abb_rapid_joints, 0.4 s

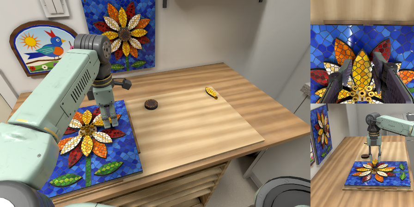R joints -76 102 77 100 76 100 63, 676 203 76, 1 0 -100, -100 0 -1, 36. Torso joints 577. Base. Camera 243 180 485, 72 -24 -65, -31 -95 1
MoveAbsJ [-75.9,101.9,76.9,100.2,76.0,100.3,63.2], vmax, fine, tool0;
g_MoveTo 35.9;
Set_torso [577.4];
Set_base [0.0,0.0,0.0];

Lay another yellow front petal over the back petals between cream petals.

MoveAbsJ [-76.2,101.4,77.2,100.3,76.4,100.0,63.5], vmax, fine, tool0;
g_MoveTo 30.0;
Set_base [-0.1,-0.1,0.0];
